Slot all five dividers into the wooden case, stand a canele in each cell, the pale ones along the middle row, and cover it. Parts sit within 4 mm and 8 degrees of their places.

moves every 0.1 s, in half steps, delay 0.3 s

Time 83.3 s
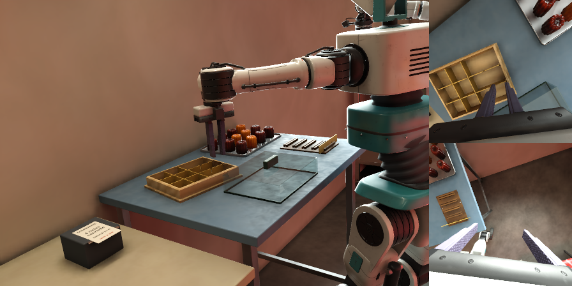C516 R648568676500600500589500545128e716516648 L496611586499600500590500543026e500539510

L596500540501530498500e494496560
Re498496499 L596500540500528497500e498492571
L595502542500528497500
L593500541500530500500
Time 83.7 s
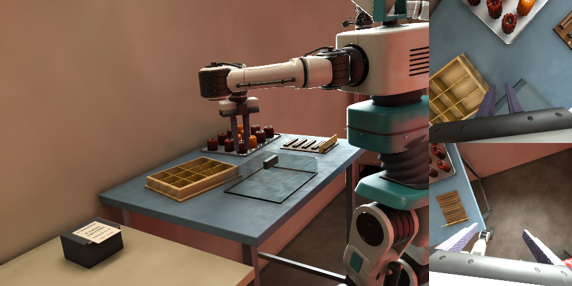C516 R648568676500600500589500545128e716516648 L514611595499600500597501524026e498539521

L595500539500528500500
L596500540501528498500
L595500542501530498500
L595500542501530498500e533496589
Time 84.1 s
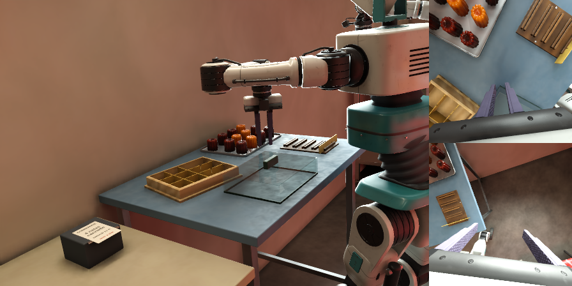C516 R648568676500600500589500545128e716515648 L538611605499600499600501499026e498539539

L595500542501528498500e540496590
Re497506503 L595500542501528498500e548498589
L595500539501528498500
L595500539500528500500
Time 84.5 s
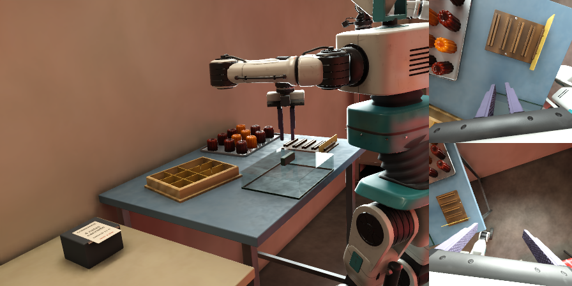C516 R648568676500600500589500545128e716515648 L557611613499600500598501479026e505539560

L595498542500530500500
L593500541501530498500
L584506536501526498500
L570512529501520498500
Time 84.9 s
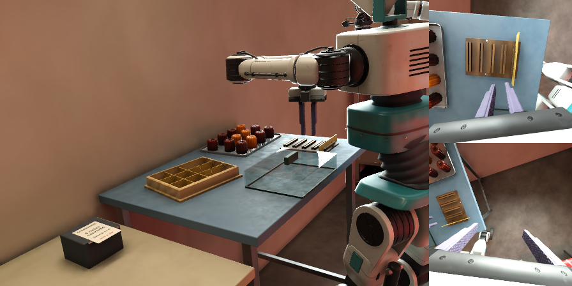C516 R648568676500600500589500545128e716516648 L579611622499600500591501458026e517538579

L540518517501512498500
L515522507
hold
hold
